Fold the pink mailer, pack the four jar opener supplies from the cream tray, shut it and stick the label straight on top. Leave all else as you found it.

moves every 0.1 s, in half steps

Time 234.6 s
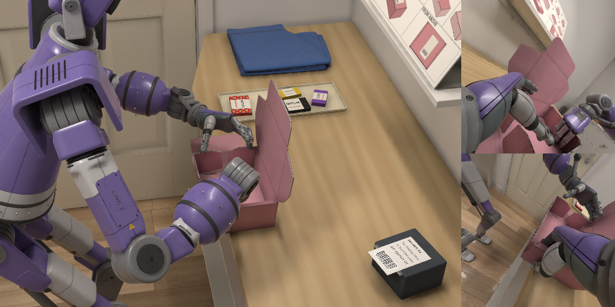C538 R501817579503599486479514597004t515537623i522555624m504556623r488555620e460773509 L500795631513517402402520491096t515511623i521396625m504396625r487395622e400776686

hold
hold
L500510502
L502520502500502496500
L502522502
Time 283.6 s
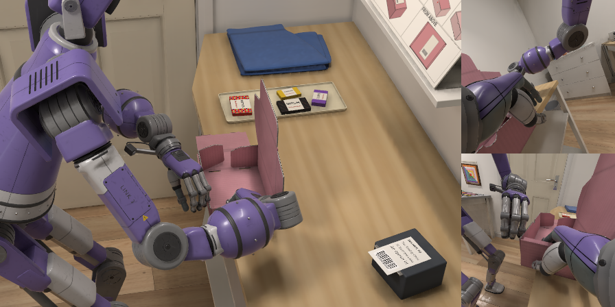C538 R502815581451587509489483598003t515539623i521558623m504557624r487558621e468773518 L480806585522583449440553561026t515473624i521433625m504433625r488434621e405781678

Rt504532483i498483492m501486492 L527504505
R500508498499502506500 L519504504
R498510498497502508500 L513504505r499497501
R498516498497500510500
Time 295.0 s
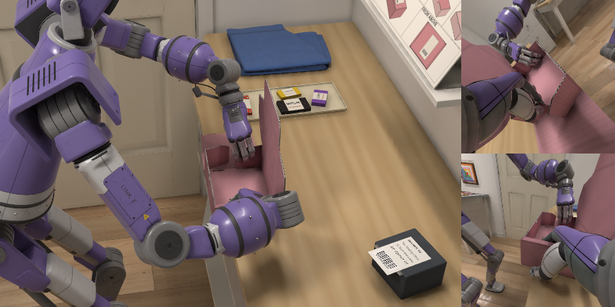C538 R503815581451587508490485598022t515528624i521564626m504565625r488565622e470773519 L509810640520598502483501598000t516457622i522445624m504444624r487444622e436758699

R492522499492498515500t500507498i500495498m500498499
R490518499493498513500t500501500i500499500m500499500
R490516499t500504499i500497499m500499499r500496500
R492514499495498511500t501510497i499493498m500496499r500494500
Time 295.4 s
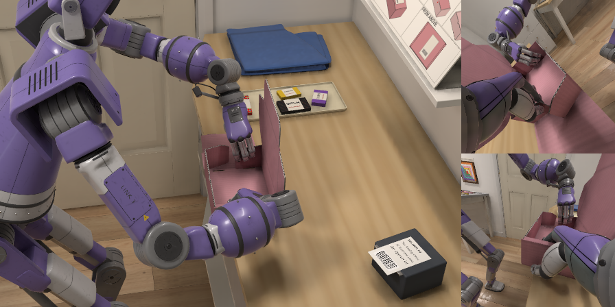C538 R503815581451587508490485598016t515532624i521562625m504563625r488563622e469773519 L509810640519598502483501599000t516457622i522445624m504444624r487444621e436758699

R492512499t502516495i499490497m500495499
R492512499t501510497i500492498m500497499
R492510499497498506500t499490503i500503501m500503501r500504499
Rt499488504i500504501r500505499
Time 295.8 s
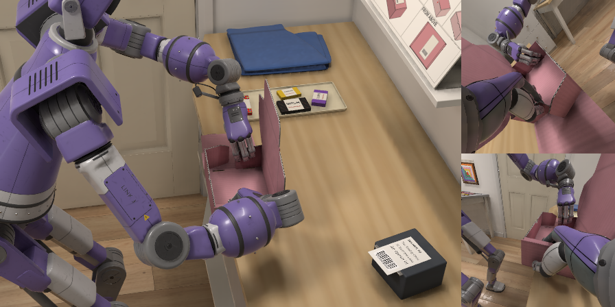C538 R503815581451587508490485598008t516539622i521561625m504561624r487561622e469773519 L509810640519598502483501599000t516457622i522445624m504444624r487444621e436758699

R492510499t499488503
R494510499t500497500r500501500
R494514499495498509500i500499500
R494520501495500511500t500502500r500499500
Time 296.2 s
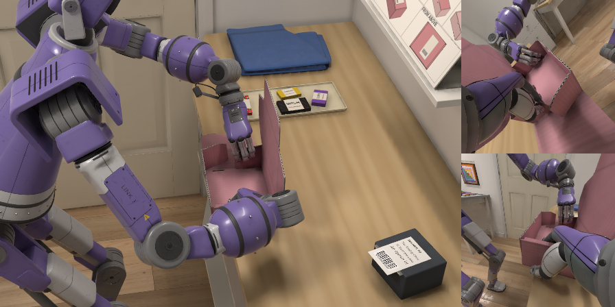C538 R503815581449586507490486598019t515529624i521564626m504564625r487564621e470773519 L509810640519598502483501599000t516457622i522445624m504444624r487444621e436758699

R494526501495500513500t500501500
R494532501494500515500
R494536499492500517500
R494538499
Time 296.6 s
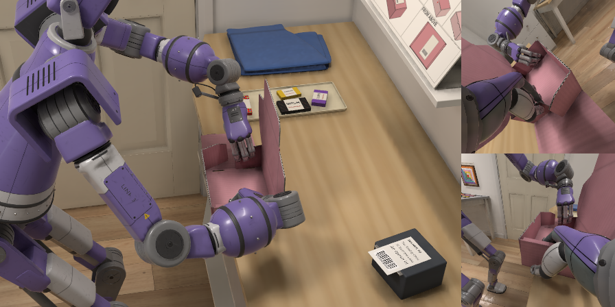C538 R503815581449586508491485598018t515530624i521563626m504564625r487564621e470773520 L509810640520598502483501599000t516457622i522445624m504444624r487444621e436758699

hold
R492536497490498521500
hold
hold
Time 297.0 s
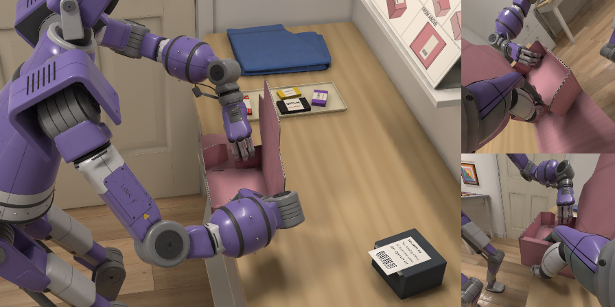C538 R503815581450586509490485598018t515530624i521563626m504564625r487564621e470773520 L509810640520598502483501599000t516457622i522445624m504444624r487444622e436758699

Rt500497500i500503500m500502500r500503500
Li497521489
Rt500495500i500506500m500505500r500505500
Rt500496500r500504500
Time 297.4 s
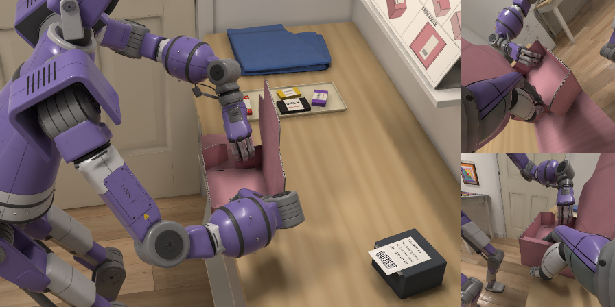C538 R503815581450586509490485598026t515526624i521568626m504567625r487568621e470773519 L509810640520598502483501599000t516457622i522445624m504444624r487444621e436758699

hold
hold
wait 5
R492528499492500519500
R492522499494500515500
